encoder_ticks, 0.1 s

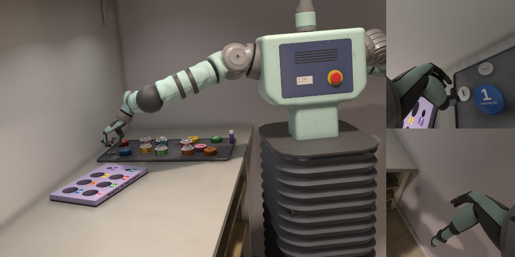R joints 53 52 -48 143 88 -135 132, 379 -136 163, -1 0 -100, 100 0 -1, 81, tips 13 -10 103, 18 89 104, 3 90 105. L joints -19 70 16 92 67 -101 128, 265 698 52, 0 0 -100, 19 -98 0, 5, tips 15 -27 90, 15 -53 91, 6 -36 62. Torso joints 254. Base. Camera -1451 465 544, 97 -5 -25, -7 -99 -8
2651,2635,1498,3680,3049,514,3550,81,13,-10,103,18,89,104,3,90,105,1832,2844,2233,3094,2808,893,3503,5,15,-27,90,15,-53,91,6,-36,62,254,0,0,2048

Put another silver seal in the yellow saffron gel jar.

2652,2635,1498,3681,3050,513,3552,81,13,-10,103,18,89,104,3,90,105,1766,2835,2266,3115,2741,1054,3313,5,15,-27,90,15,-53,91,6,-36,62,254,0,0,2048
